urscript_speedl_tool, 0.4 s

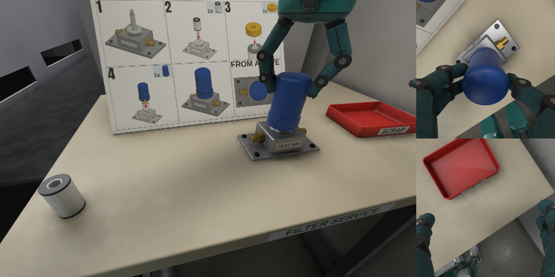R 393 82 247, 13 93 35, 95 -1 -32, 126, tips 0 -75 146, 12 74 147, -12 74 147. L 139 99 292, 1 100 0, 85 -1 -52, 43, tips 0 31 145, 12 -29 146, -12 -29 146. Base. Head 0 35. Camera 220, 0 58 82, 100 0 0

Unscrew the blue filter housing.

speedl(in_tool([0.000, 0.000, 0.000, 0.00, 0.00, 0.00]), a=5) # right
rq_move(0) # right
set_thumb([0.000, 0.000, 0.000]) # right
set_index([0.000, 0.000, 0.000]) # right
set_middle([0.000, 0.000, 0.000]) # right
speedl(in_tool([0.001, 0.001, -0.001, -0.01, 0.00, -1.93]), a=5) # left
rq_move(197) # left
set_thumb([0.000, 0.021, 0.010]) # left
set_index([0.000, -0.013, 0.005]) # left
set_middle([0.000, -0.014, 0.007]) # left
set_base([0.000, 0.000, 0.000])
set_head([0.00, 0.00])
